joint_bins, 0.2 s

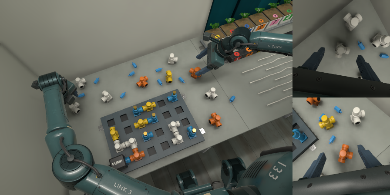R joints 90 22 -101 74 -77 49 -20, 583 -4 95, 20 48 -85, 92 -38 0, 80. L joints 96 57 -112 47 -83 70 38, 552 586 93, 14 15 -98, 74 -67 1, 80. Torso joints 378. Base. Camera 147 300 798, 44 -5 -90, -24 -97 -6

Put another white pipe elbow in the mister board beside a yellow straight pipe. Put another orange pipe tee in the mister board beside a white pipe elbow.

128 128 128 127 129 128 127 186 127 127 128 126 129 128 127 186 128 128 128 128
